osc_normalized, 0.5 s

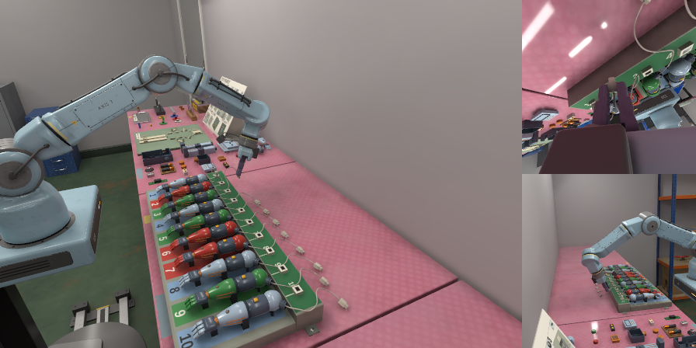R 634 69 56, -40 -10 -91, -30 -92 24, 11. Base. Camera 360 -822 492, 33 84 -44, 92 -38 -3

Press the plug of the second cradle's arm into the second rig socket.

[-0.130, 0.035, 0.009, 0.302, 0.329, 0.305, 1.00, 0.000, 0.000, 0.000]
